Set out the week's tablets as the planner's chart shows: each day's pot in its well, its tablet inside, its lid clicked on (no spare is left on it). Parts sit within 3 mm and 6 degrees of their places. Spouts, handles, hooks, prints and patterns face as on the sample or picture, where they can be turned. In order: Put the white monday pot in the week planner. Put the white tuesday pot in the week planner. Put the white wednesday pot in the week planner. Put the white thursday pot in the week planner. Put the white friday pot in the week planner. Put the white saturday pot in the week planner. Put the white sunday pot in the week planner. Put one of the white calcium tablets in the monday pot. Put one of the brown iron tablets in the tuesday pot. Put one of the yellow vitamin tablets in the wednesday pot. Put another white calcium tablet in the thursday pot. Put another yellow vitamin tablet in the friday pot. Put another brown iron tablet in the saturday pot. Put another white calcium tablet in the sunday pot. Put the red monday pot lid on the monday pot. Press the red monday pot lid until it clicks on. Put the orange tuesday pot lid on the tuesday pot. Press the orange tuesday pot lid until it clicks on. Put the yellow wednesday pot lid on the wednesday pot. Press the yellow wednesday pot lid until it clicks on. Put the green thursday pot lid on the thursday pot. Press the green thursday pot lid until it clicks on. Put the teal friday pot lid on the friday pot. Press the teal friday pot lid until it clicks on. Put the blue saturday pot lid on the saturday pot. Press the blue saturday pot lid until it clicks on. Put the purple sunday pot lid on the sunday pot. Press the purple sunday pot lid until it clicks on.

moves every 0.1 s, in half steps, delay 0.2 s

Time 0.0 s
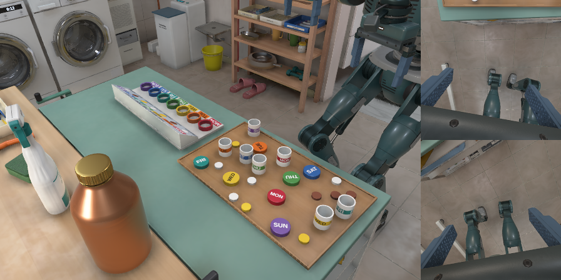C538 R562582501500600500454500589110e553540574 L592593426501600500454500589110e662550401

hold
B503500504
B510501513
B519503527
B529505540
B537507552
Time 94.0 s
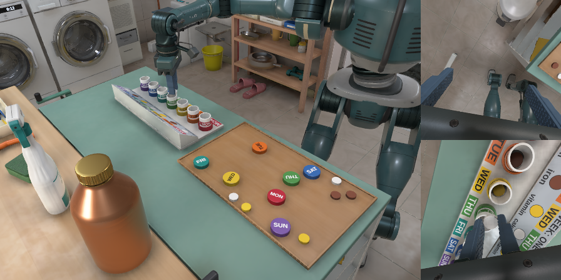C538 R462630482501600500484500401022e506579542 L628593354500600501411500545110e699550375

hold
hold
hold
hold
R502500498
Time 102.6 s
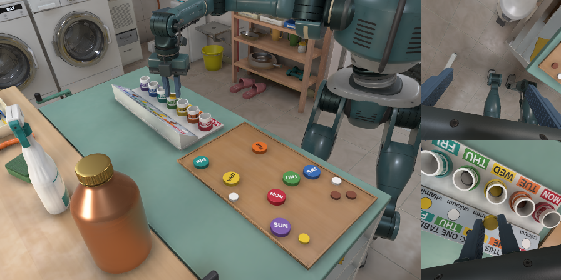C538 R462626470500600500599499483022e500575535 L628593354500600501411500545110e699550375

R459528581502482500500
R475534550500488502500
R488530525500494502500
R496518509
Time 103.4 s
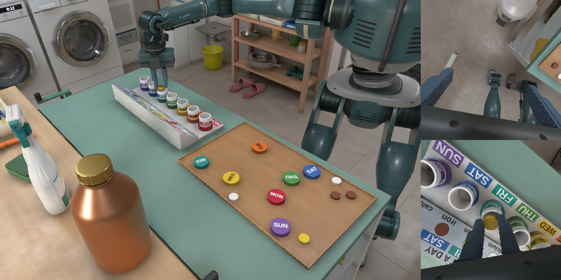C538 R450634495500600500600500501022e507579544 L628593354500600501411500545110e699550375

hold
R502506500
R504512499
R504512501
R502504500500500500510
R500500500500500500504
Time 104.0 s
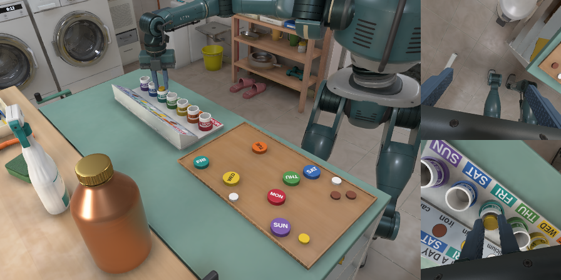C538 R451635495500600500600500501022e507579544 L628593354500600501411500545110e699550375

hold
hold
hold
hold
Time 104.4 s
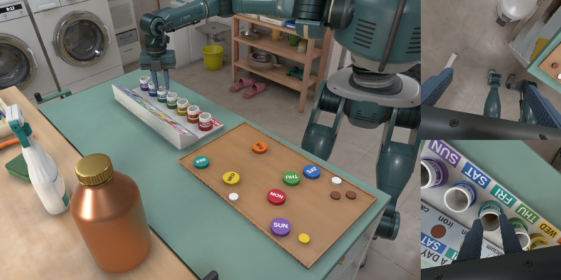C538 R451636495500600500600500501026e507579544 L628593354500600501411500545110e699550375

R502494498
R507490493500498500511e500510498
R522484477500494500500e502506502
R541480460500488500500e500502500
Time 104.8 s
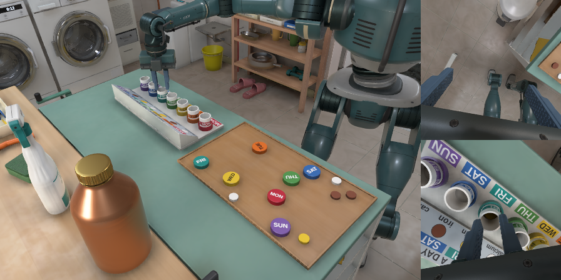C538 R451635495500600500600500501026e507579544 L628593354500600501411500545110e699550375

R565482435500482500500e497500496
R581488415500476500500
R591494403500472500500
R599500400500472498500
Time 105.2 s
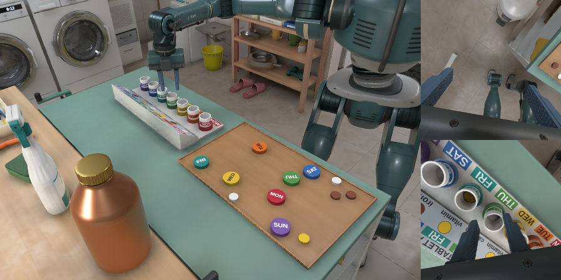C538 R461631484500600500599500512037e507581544 L628593354500600501411500545110e699550375

R600502397500472498500
R600502397500472498500
R600500397498472498500
R600500397498472498500
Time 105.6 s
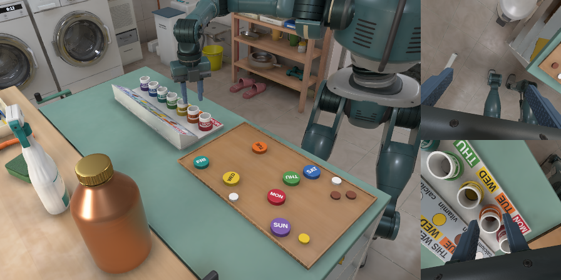C538 R482630463499600500595500532037e502576537 L628593354500600501411500545110e699550375

R600502397500470498500
R600502397500470498500e467456380
R601500399498472498500
R600496397498472498500
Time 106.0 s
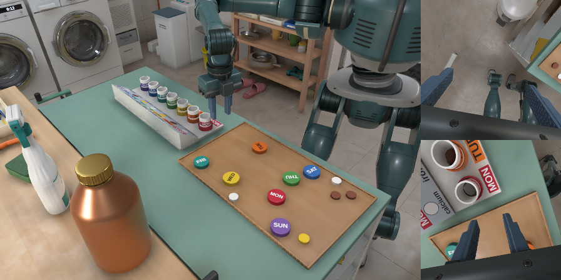C538 R502630442500600501586500551037e493570519 L628593354500600501411500545110e699550375

R602500397500472498500
R602502397500472498500
R603504399498472498500e530482358
R601506399498472498500e541490364
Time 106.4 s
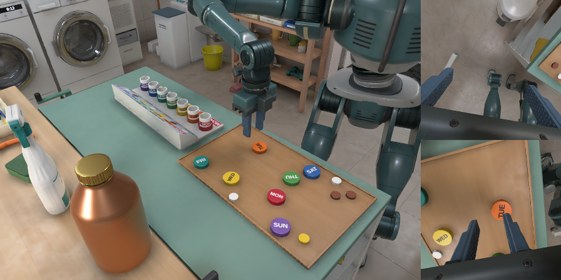C538 R523630421499600501574500567037e490561490 L628593354500600501411500545110e699550375

R600514397498470498500e554498367
R601522399500470498500e565510373
R599528401500472498500e573516384
R594530407498474498500
